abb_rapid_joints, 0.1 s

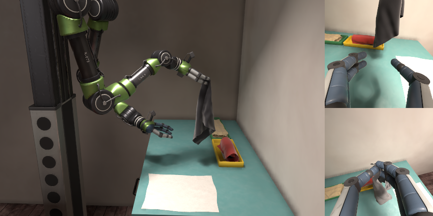R joints -40 7 115 -7 -53 115, 590 66 1247, 87 -15 -47, -17 -99 0, 0, tips 0 -8 146, 12 1 146, -12 2 147. L joints -30 -28 92 139 -14 -39, 420 84 967, 94 3 -34, 4 -100 0, 54, tips 0 36 145, 12 -35 146, -12 -35 147. Torso joints 833. Base. Camera 460 -1223 1491, -6 96 -28, 100 6 -1
T_ROB_R: MoveAbsJ [-39.6,6.5,114.7,-7.1,-52.7,115.1], vmax, fine, tool0;
T_ROB_R: g_MoveTo 0.0;
T_ROB_R: Set_thumb [0.0,-8.0,145.8];
T_ROB_R: Set_index [11.5,1.5,146.1];
T_ROB_R: Set_middle [-11.5,2.5,147.0];
T_ROB_L: MoveAbsJ [-30.3,-28.2,92.2,139.2,-14.0,-39.4], vmax, fine, tool0;
T_ROB_L: g_MoveTo 54.3;
T_ROB_L: Set_thumb [0.0,36.3,145.1];
T_ROB_L: Set_index [11.5,-35.1,146.5];
T_ROB_L: Set_middle [-11.5,-35.2,146.7];
Set_torso [833.0];
Set_base [0.0,0.0,0.0];

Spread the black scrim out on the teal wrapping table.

T_ROB_R: Set_thumb [0.0,17.0,131.4];
T_ROB_R: Set_index [11.5,-16.2,136.6];
T_ROB_R: Set_middle [-11.5,-16.2,137.4];
T_ROB_L: g_MoveTo 54.9;
T_ROB_L: Set_thumb [0.0,36.5,145.2];
T_ROB_L: Set_index [11.5,-35.4,146.5];
T_ROB_L: Set_middle [-11.5,-35.5,146.8];
